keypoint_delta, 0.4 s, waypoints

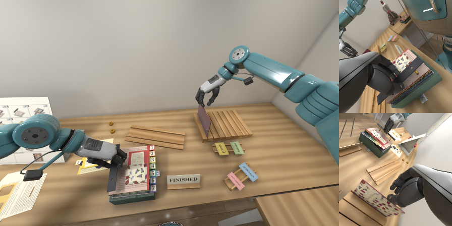R 172 361 442, 3 100 0, -99 3 -11, 12, tips 15 33 124, 21 61 125, 4 61 125. L -194 417 177, 3 100 1, -99 3 -12, 21, tips 15 -29 124, 21 -66 125, 4 -64 125. Base. Head -7 44. Camera 551, 0 69 72, 100 0 0

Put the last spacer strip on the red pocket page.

R501516501495500499504500500t499501500i500500500m500500500 L500501501514499502485501499t500495499i500502499m500503499 B500500500
